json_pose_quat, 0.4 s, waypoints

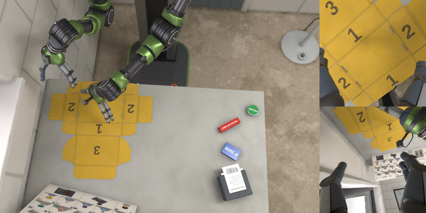R 523 -361 288, 57 0 -82, 14 98 10, 125, tips 0 -72 145, 12 70 147, -12 70 147. L 559 -240 76, 27 -21 -94, -67 -75 -2, 126, tips 0 103 127, 12 -102 129, -12 -102 129. Base. Camera 969 108 1435, -30 -3 -95, -8 100 -1
{"right": {"position": [0.523, -0.361, 0.288], "rotation": [0.300, 0.082, 0.950, 0.027], "gripper": 0.125, "thumb": [0.000, -0.072, 0.145], "index": [0.012, 0.070, 0.147], "middle": [-0.012, 0.070, 0.147]}, "left": {"position": [0.559, -0.240, 0.076], "rotation": [0.049, 0.920, -0.353, 0.163], "gripper": 0.126, "thumb": [0.000, 0.103, 0.127], "index": [0.012, -0.102, 0.129], "middle": [-0.012, -0.102, 0.129]}, "base": [0.000, 0.000, 0.000]}

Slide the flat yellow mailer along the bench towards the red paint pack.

{"right": {"thumb": [0.000, -0.072, 0.146], "index": [0.012, 0.071, 0.147], "middle": [-0.012, 0.071, 0.147]}, "left": {"position": [0.563, -0.235, 0.006], "rotation": [0.043, 0.940, -0.296, 0.166], "thumb": [0.000, 0.102, 0.127]}}
